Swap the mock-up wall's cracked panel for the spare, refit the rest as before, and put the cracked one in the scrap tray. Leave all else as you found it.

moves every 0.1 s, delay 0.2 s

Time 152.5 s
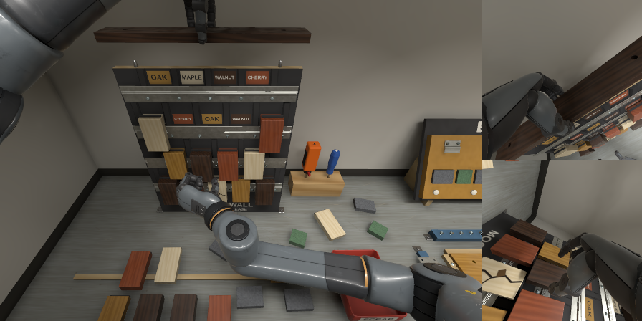C540 R477609355501515599401486503038t517509624i527583625m506544575r487540567e586604281 L487527378501600500499500400052t517489624i527420625m506420625r484420621e429528301 E500540

R501499514 Li501515498r497503500
R500500513 Li501515498r497503500
R500500511 Li501515498r497503500
R500500509 Li501515498r497503500
R500500505 Li501515498r497504500
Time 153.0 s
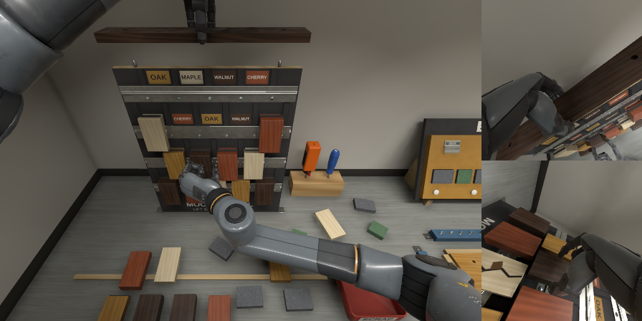C540 R477609365501514599401486503038t517509624i527583625m506544575r487540567e582603284 L487527378501600500499500400052t517489624i527420625m506420625r484420621e429528301 E500540

R500499502 Li501515498r497504500
R500499500 Li501515498r497504500
Li501515498m499510497r497504499
Li501515498r497504499
Li501515498r497503500
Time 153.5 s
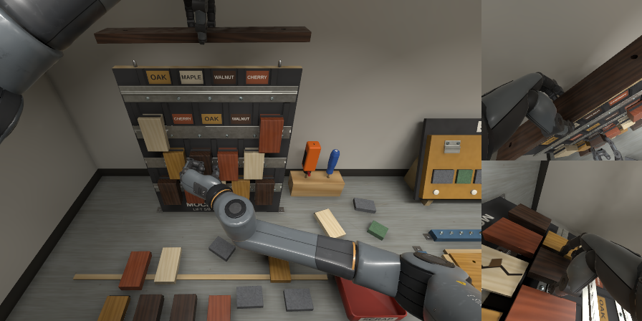C540 R477609367501514599401486503038t517509624i527583625m506544575r487540567e581603285 L487527378501600500499500400052t517489624i527420625m506420625r484420621e429528301 E500540

Lt503472495i501515498r497503500
Li501515498r497503500
Li501515498r497503500
Li501515498r497503500
Li501515498r497503500
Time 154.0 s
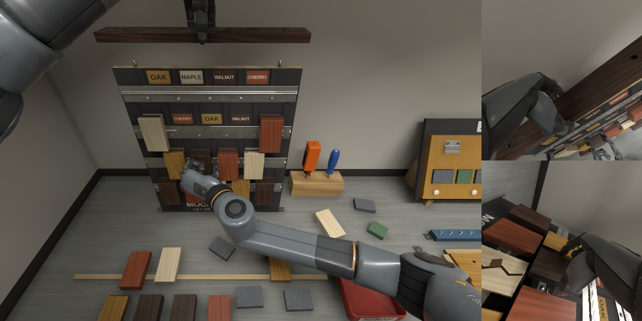C540 R477609367501514599401486503038t517509624i527583625m506544575r487540567e581603285 L487527378501600500499500400052t517489624i527420625m506420625r484420621e429528301 E500540

Rt500499500i500499500 Li501515498r497503500
Rt500503500i500495500 Li501515498r497503500
Lt502472495i501515498r497503500
Ri500495500 Li501515498r497503500
Rt500499500i500499500 Li501515498r497503500
Rt500507499i499492499m500500498r500500498 Li501515498r497503500
Rt501516498i499485497m500500497r500500497 Li501515498r497504500
Rt501520498i498481497m500500497r500500497 Li501515498r497504499
